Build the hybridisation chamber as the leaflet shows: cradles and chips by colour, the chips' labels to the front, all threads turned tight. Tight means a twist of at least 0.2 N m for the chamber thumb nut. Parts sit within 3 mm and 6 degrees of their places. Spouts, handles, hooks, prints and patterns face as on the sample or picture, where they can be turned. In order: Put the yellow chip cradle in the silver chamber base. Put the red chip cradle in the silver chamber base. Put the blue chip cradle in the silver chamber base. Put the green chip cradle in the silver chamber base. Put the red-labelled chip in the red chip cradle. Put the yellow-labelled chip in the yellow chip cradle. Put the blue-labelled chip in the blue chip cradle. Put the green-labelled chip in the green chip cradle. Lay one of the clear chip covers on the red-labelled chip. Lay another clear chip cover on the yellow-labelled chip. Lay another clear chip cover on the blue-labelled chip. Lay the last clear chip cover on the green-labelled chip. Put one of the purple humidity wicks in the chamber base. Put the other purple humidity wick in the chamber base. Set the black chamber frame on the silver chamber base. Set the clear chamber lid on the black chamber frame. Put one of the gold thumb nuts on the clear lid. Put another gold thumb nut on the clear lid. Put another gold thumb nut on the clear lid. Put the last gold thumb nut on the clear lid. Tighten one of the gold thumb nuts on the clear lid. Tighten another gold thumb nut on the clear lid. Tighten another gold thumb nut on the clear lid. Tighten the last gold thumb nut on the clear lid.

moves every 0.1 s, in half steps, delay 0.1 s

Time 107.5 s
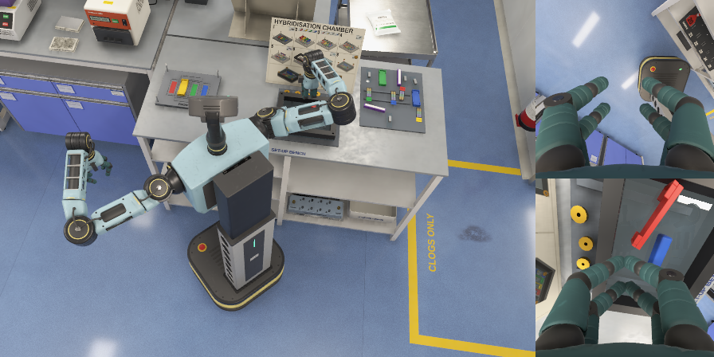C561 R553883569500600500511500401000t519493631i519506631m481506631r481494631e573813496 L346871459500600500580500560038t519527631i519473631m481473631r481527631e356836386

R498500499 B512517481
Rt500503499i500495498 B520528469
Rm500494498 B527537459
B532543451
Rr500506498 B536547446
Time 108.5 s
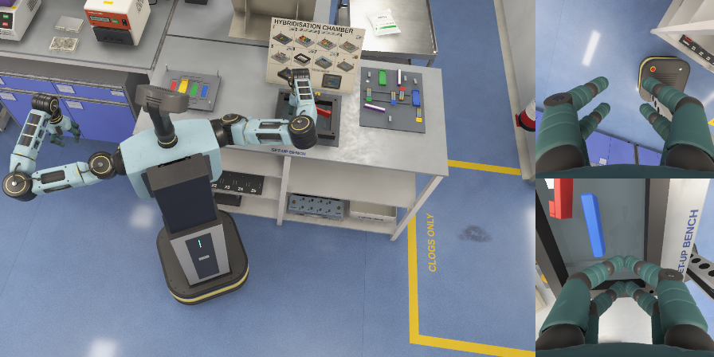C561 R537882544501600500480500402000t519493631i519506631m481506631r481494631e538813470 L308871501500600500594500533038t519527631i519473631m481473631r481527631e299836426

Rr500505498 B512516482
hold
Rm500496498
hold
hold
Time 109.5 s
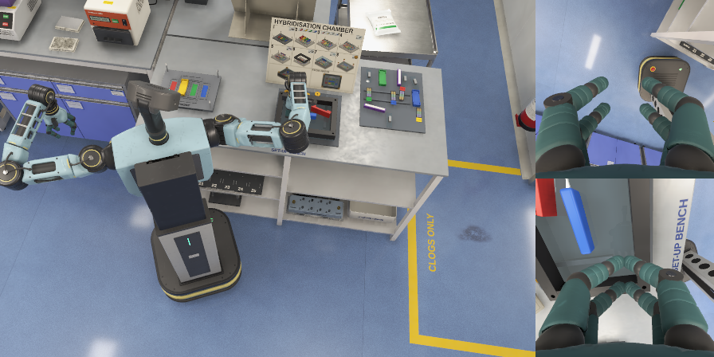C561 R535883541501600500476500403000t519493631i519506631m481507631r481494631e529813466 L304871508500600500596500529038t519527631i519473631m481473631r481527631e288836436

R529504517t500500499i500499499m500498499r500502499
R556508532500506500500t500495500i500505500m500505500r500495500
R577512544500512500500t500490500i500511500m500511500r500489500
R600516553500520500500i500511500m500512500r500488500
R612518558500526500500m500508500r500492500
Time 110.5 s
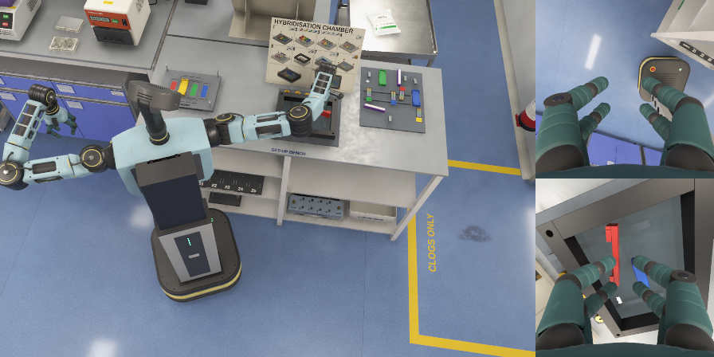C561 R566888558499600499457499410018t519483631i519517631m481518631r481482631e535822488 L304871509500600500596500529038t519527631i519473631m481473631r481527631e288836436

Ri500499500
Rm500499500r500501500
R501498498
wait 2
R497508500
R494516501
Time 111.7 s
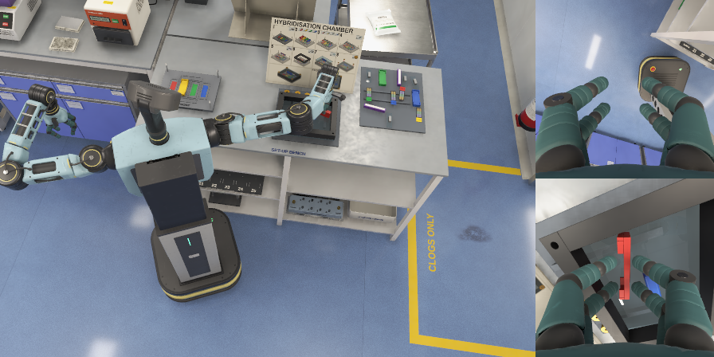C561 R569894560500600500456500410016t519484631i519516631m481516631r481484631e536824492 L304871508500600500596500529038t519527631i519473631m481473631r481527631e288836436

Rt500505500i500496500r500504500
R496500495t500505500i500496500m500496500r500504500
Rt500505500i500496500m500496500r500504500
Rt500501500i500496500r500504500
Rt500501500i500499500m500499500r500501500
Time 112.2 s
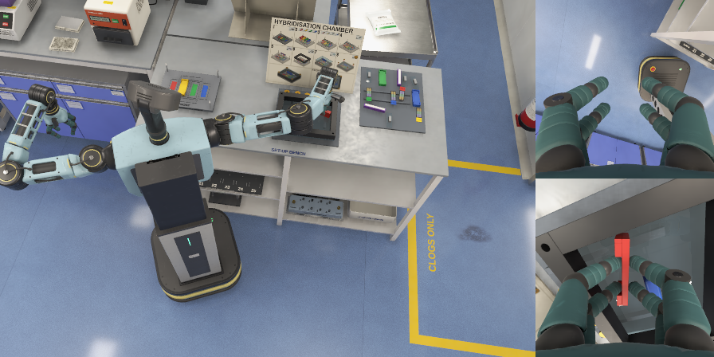C561 R568896560500600500456500410005t519490631i519512631m481511631r481489631e536824492 L304871508500600500596500529038t519527631i519473631m481473631r481527631e288836436

R500500497t500504498i500494498m500495498r500505498
Rt500508496i500490495m500490495r500510495
Rt500510496i500487494m500488494r500513494
Rt500509496
R500498497m500489495r500511495
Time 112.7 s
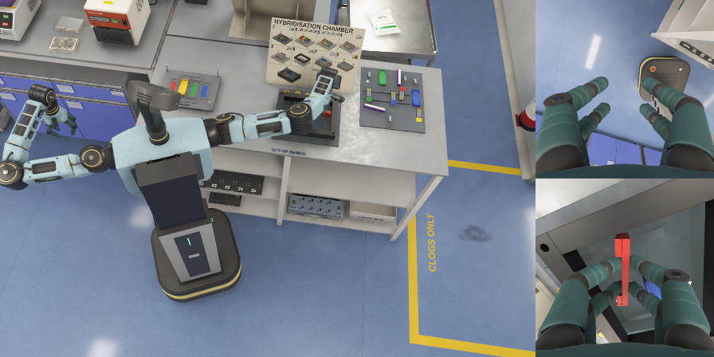C561 R568896559500600500456500410003t519491631i519511631m481510630r481491630e536824492 L304871508500600500596500529038t519527631i519473631m481473631r481527631e288836436

hold
R501498496
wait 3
R498488499
R497476498
R497456498
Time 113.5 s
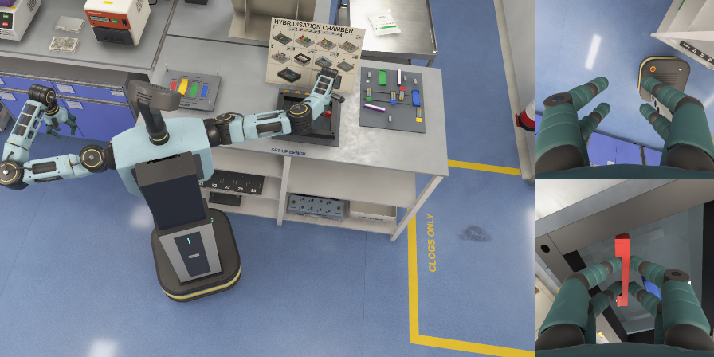C561 R568896559500600500456500410003t519492631i519511631m481510630r481491630e536824492 L304871509500600500596500529038t519527631i519473631m481473631r481527631e288836436

R491442498501498498500
R466436505504488498500
R436442512507476498500e497486470
R407460517510462497500e498492463
R389480521512450497500e497490465
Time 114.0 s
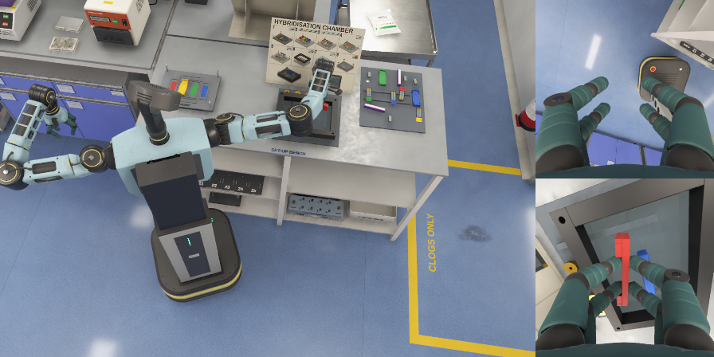C561 R559884561502600503467504406003t519492631i519511631m481510630r481491630e535821487 L304871508500600500596500529038t519527631i519473631m481473631r481527631e288836436

R380492522517442498500e497494468
R377498522518434499500e497498470
R376500521522430501500e499506474
R376502521522426504500
R377504522522424507500
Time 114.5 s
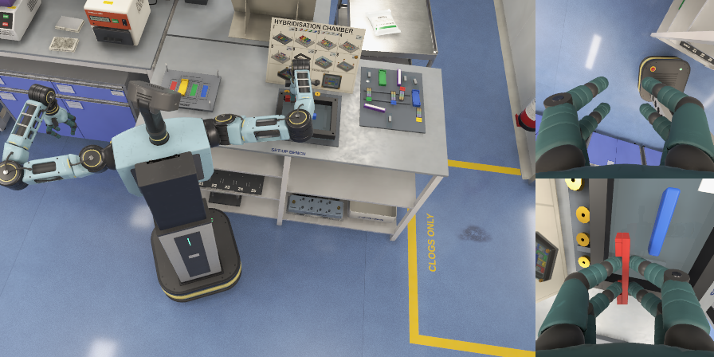C561 R536883566500599515508515402003t519492631i519511631m481510630r481491630e535820482 L304871508500600500596500529038t519527631i519473631m481473631r481527631e288836437

R379506524522422507500
R382510523523422510500
R383514524520422513500
R384518527518420516500
R384524527517422518500
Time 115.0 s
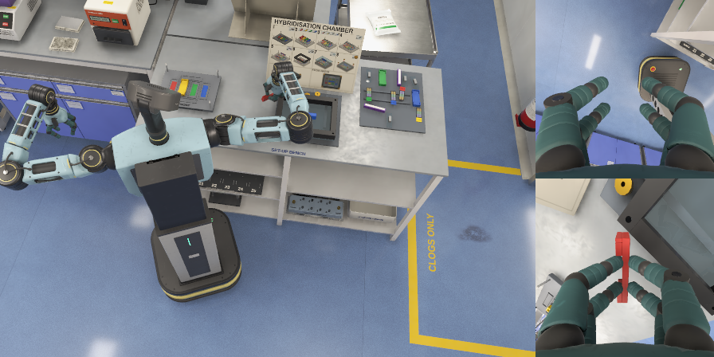C561 R508885572479595525562533428003t519492631i519511631m481510630r481491630e536824484 L304871508500600500596500529038t519527631i519473631m481473631r481527631e288836436

R384528530515424519500
R384530530514426518500
R383532532511430518500
R384536530508436519500
R395544526507446518500
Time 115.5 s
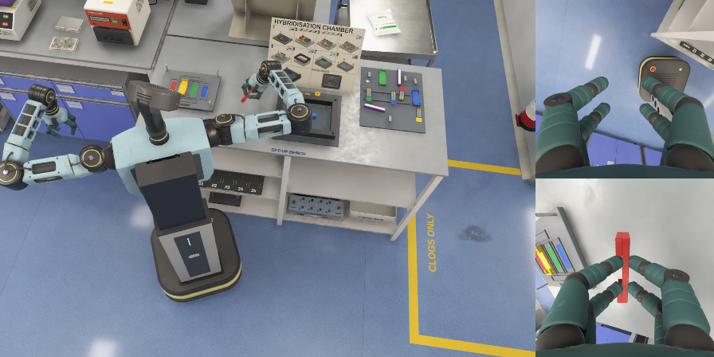C561 R486891578458589517583546468003t519492631i519511631m481510630r481491630e536829496 L304871508500600500596500529038t519527631i519473631m481473631r481527631e288836436

R413552522505456514500
R442550514503470510500t500507497i500487494
R471546505
R490536500
R498526499
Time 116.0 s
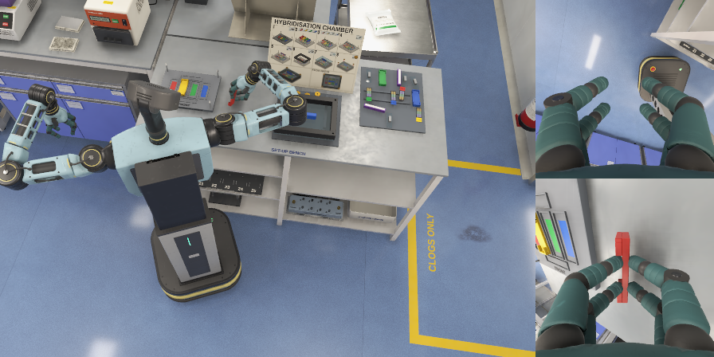C561 R471901581448585506584553490003t519492631i519511631m481510630r481491630e533836510 L304871509500600500596500529038t519527631i519473631m481473631r481527631e288836436

hold
R501506498
hold
hold
Rt500504499i500493497m500495498r500506498
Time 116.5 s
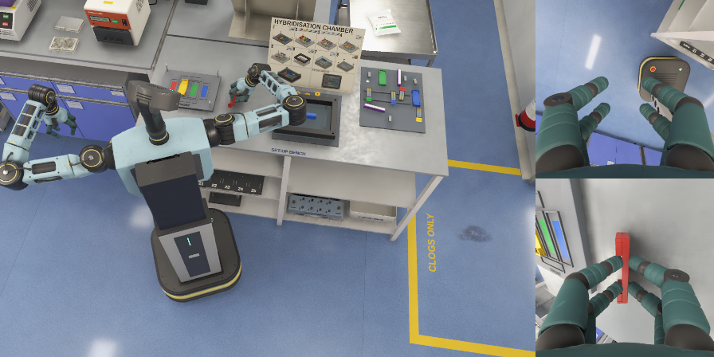C561 R471903581447585507584553490003t519492631i519511631m481510630r481491630e533837511 L304871508500600500596500529038t519527631i519473631m481473631r481527631e288836436

Rt500500501i500501500m500500501r500500501
Rt500498500i500502500m500502500r500498500
Rt500496500i500504500m500504500r500496500
Rt500492499i500506499m500507499r500493499
Rt500492500i500506500m500507500r500493500
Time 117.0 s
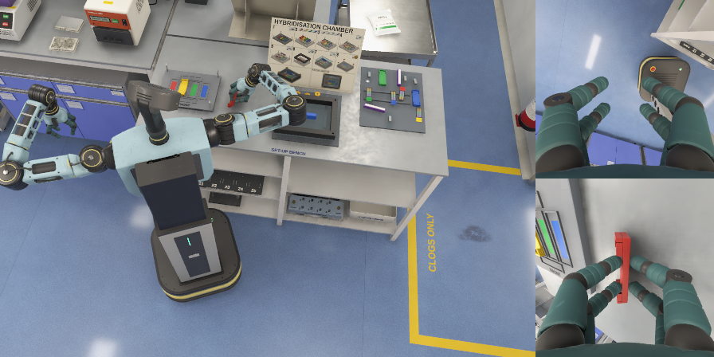C561 R471903582448585507584553490009t519488631i519514631m481513631r481488631e533837511 L304871508500600500596500529038t519527631i519473631m481473631r481527631e288836436

Rt500495500i500503500m500504500r500495500
hold
hold
hold
hold
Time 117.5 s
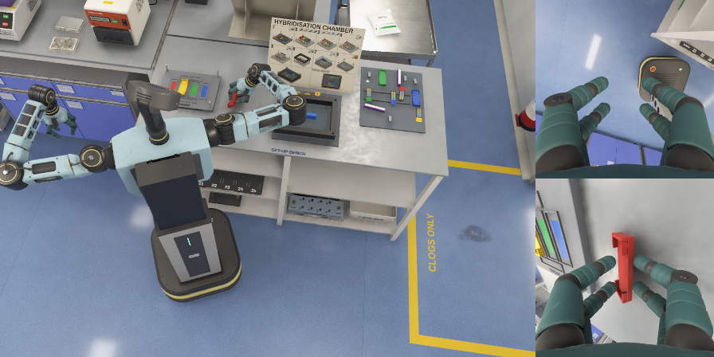C561 R471903581448585507584553490020t519482631i519518631m481518631r481482631e533837511 L304871508500600500596500529038t519527631i519473631m481473631r481527631e288836436

hold
hold
R505498496
R510498497
R515500497
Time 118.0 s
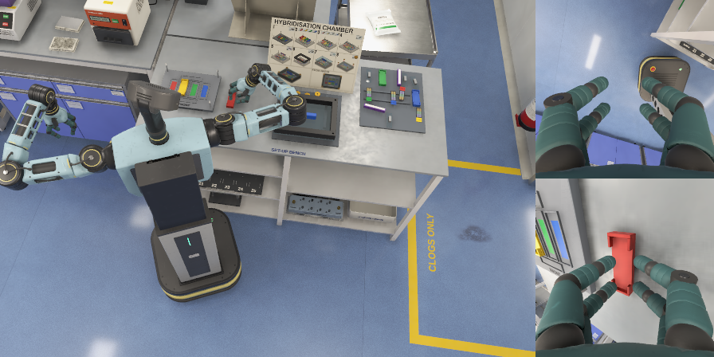C561 R471903581448585507584553490020t519482631i519518631m481518631r481482631e533837511 L304871508500600500596500529038t519527631i519473631m481473631r481527631e288836436

R518500496
R518500496
R514494495501500498500t500495500i500504500m500505500r500496500
R511484496499500494500
R505476496499500484500i500504500
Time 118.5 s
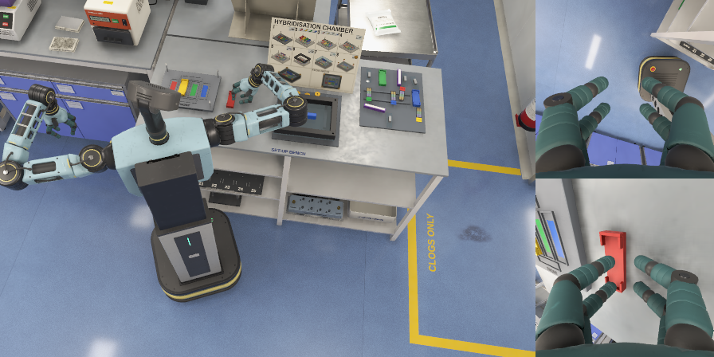C561 R475903581448585507585552490024t519480631i519520631m481520631r481480631e533836510 L304871508500600500596500529038t519527631i519473631m481473631r481527631e288836436

R498476499496500472500
R493480500495500464500
R490484500494500458500
R489486502494500455500
R486488502494500455500
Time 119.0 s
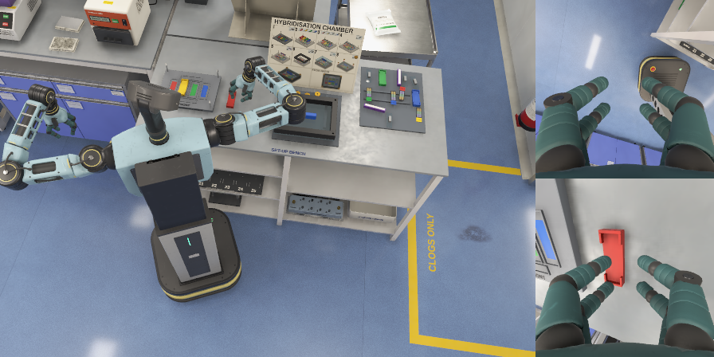C561 R475899581468595504594532489029t519477631i519523631m481523631r481478631e532836513 L304871508500600500596500529038t519527631i519473631m481473631r481527631e288836436

R484488501494500455500
R483488502494500458500
R484490501497500465500
Re480502533
hold
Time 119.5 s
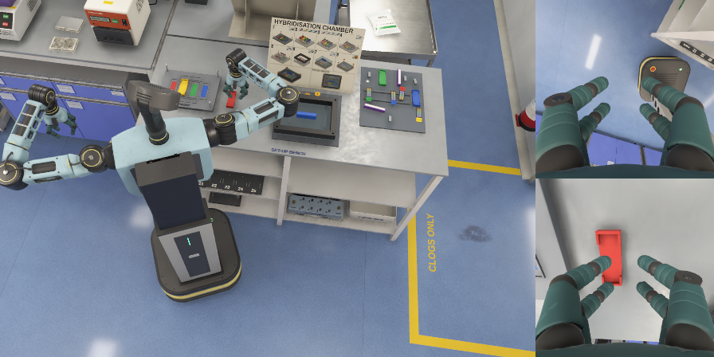C561 R472897581498600500599502489029t519477631i519523631m481523631r481478631e526840524 L304871509500600500596500529038t519527631i519473631m481473631r481527631e288836436

hold
hold
R501498498500500500500
R498498499
R490500500
R479500501
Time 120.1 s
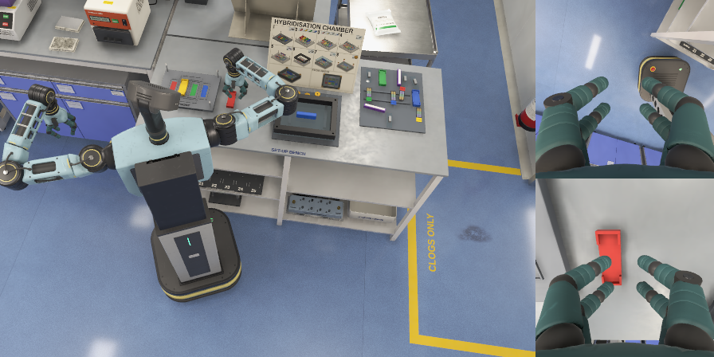C561 R472897581500600500599500489029t519477631i519523631m481523631r481478631e525840526 L304871508500600500596500529038t519527631i519473631m481473631r481527631e289836436

R470500503
R470500503
R479500501
hold
hold
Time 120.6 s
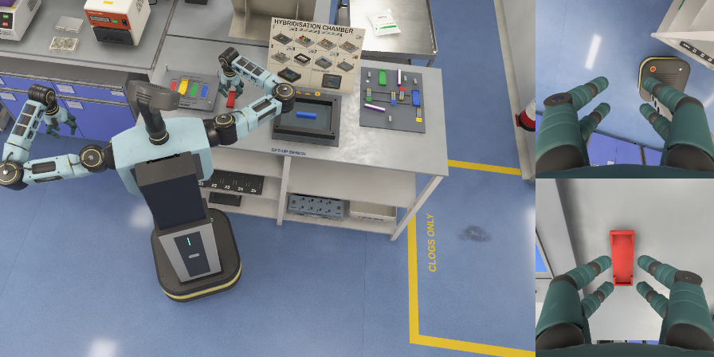C561 R467897582500600500599500489029t519477631i519523631m481523631r481478631e522841529 L304871509500600500596500529038t519527631i519473631m481473631r481527631e289836436

hold
hold
hold
R501500498
R503500500
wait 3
R500510497
R500520497
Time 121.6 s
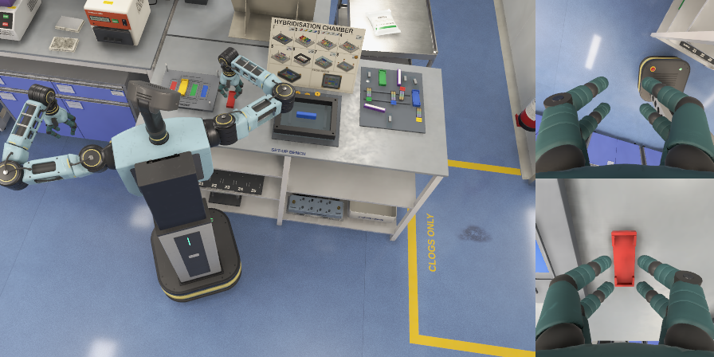C561 R466897582500600500599500489029t519477631i519523631m481523631r481478631e522841530 L304871508500600500596500529038t519527631i519473631m481473631r481527631e289836436

R500532497
R501538498
R501538498
R501532498
hold
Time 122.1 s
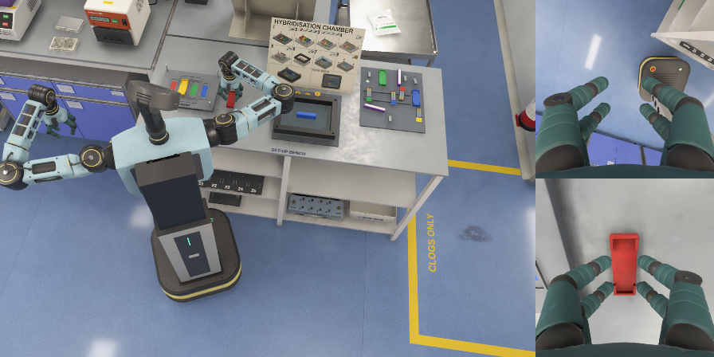C561 R466904582500600500599500489029t519477631i519523631m481523631r481478631e522843530 L304871508500600500596500529038t519527631i519473631m481473631r481527631e289836436

R501508498
hold
Rt500505500i500495500m500496500r500504500
hold
Rt500505500i500495500r500504500
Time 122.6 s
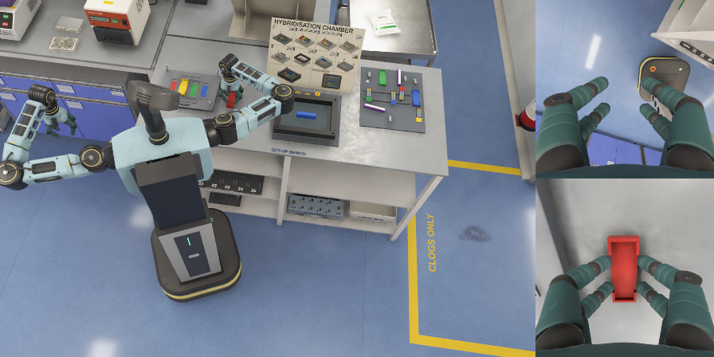C561 R467906582500600500599500489028t519478631i519522631m481522631r481478631e522843530 L304871508500600500596500529038t519527631i519473631m481473631r481527631e289836436

Rt500505500i500495500m500496500r500504500
Rt500505500i500495500m500496500r500504500
Rt500505500i500495500r500504500
Rt500503500i500498500m500496500r500504500
Rt500500499i500500499m500496500r500504500
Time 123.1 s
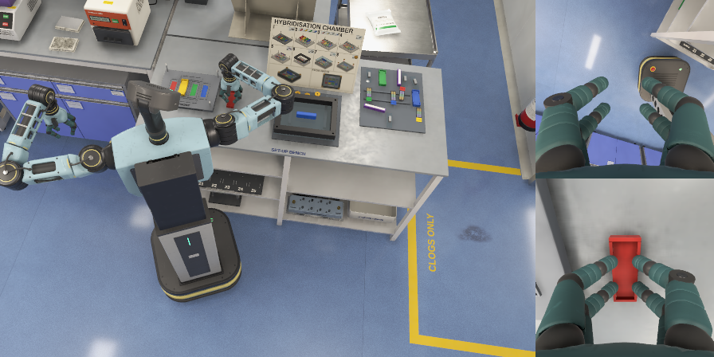C561 R466906582500600500599500489016t519485632i519517632m481517631r481484631e522843530 L304871508500600500596500529038t519527631i519473631m481473631r481527631e289836436

Rt500503498i500495498m500498499r500503499
Rt500507498i500490497m500493497r500507497
Rt500507498i500490497m500492497r500508497
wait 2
R501492498
R501480498
R500458497
R497438498
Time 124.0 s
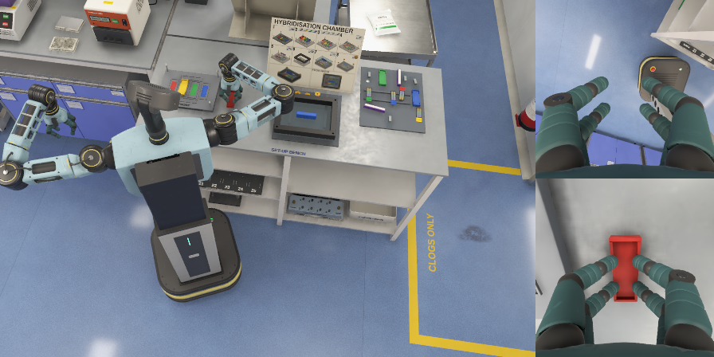C561 R467905582500600500599500489016t519485631i519517631m481517631r481485631e522843530 L304871509500600500596500529038t519527631i519473631m481473631r481527631e288836436

R484416501
R465406506
R432422514
R399448521500502500500
R377474527e412500579
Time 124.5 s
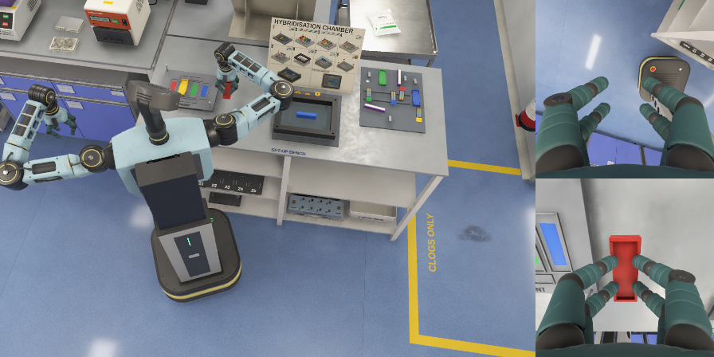C561 R461889583500600500599500488016t519485631i519517631m481517631r481485631e519841533 L304871508500600500596500529038t519527631i519473631m481473631r481527631e288836436

R367490527
R365496525
R365498525
R365500525502502501500
R364500527
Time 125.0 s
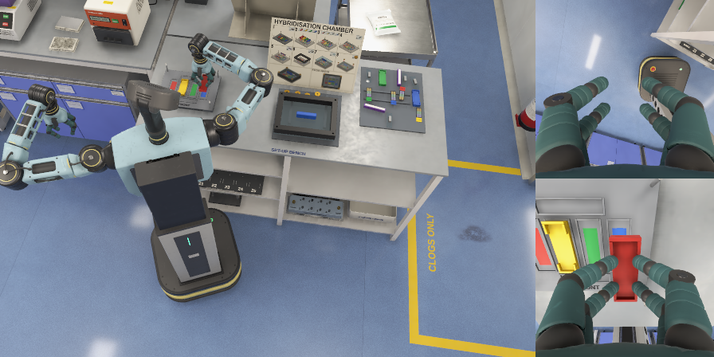C561 R434886589500600500599500488016t519485631i519517631m481517631r481485631e498841549 L304871508500600500596500529038t519527631i519473631m481473631r481527631e289836436

R364502527
R368508525
R385524523
R405542519
R440550512502500501500
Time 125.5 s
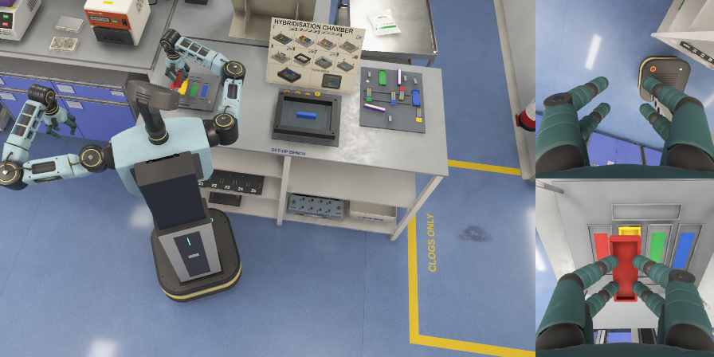C561 R405887595501600499599499487016t519485631i519517631m481517631r481485631e470841556 L304871508500600500596500529038t519527631i519473631m481473631r481527631e289836436

R472548507
R493532502
hold
R503506500
hold
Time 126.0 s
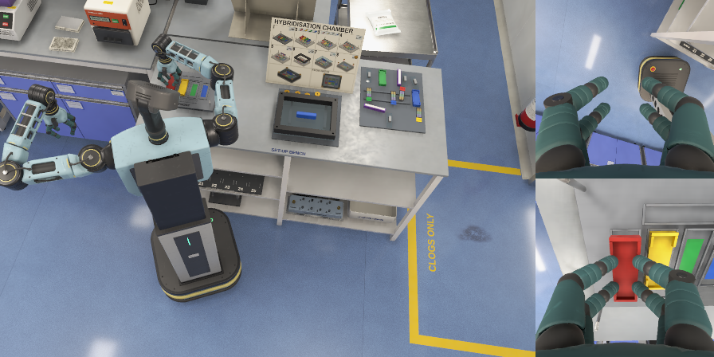C561 R397896597500600500599500487016t519485631i519517631m481517631r481485631e461844556 L304871508500600500596500529038t519527631i519473631m481473631r481527631e289836436

hold
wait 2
R504498498
R506498499
hold
R504498498
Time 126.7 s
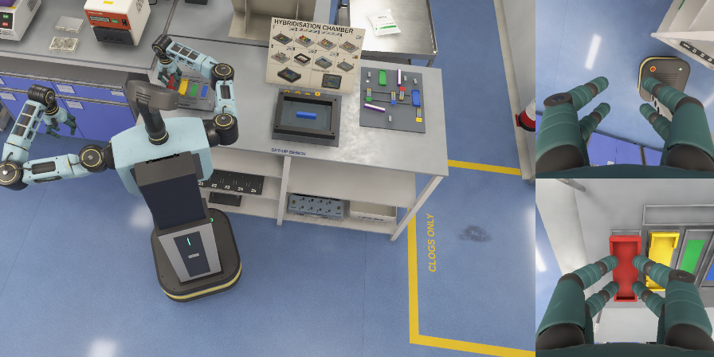C561 R397896597500600500599500487016t519485631i519517631m481517631r481485631e462844556 L304871508500600500596500529038t519527631i519473631m481473631r481527631e289836436

hold
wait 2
R504506498504500501500
R502516497507500500500
R502522497508500499500
R502522497
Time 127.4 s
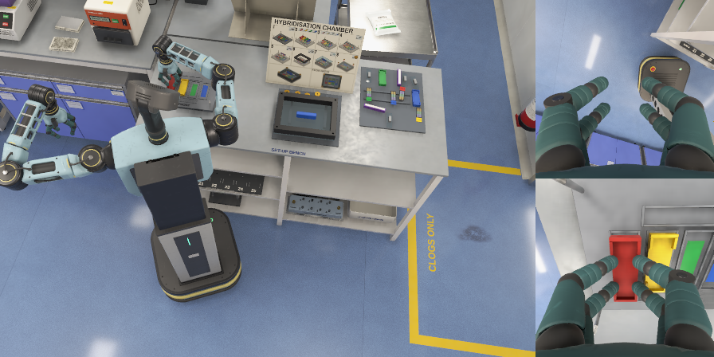C561 R397897597500600502599500487016t519485631i519517631m481517631r481485631e463844556 L304871508500600500596500529038t519527631i519473631m481473631r481527631e289836436

R502516497
R502510494
R501506496499500502500
R502506497496500502500
R503504500494500501500
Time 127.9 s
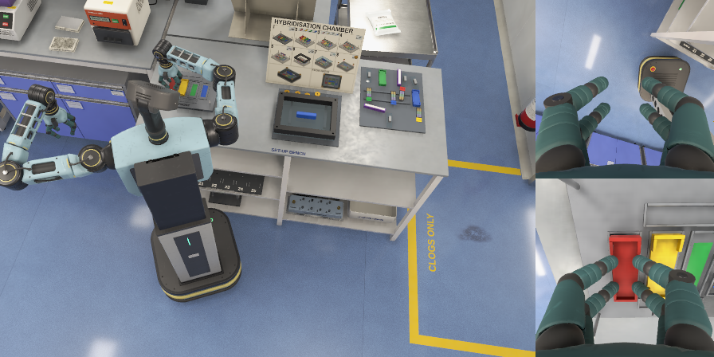C561 R397900596501600504599500487016t519485631i519517631m481517631r481485631e463846555 L304871508500600500596500529038t519527631i519473631m481473631r481527631e289836436

R503504502494500501500
R502502501494500501500
hold
hold
hold
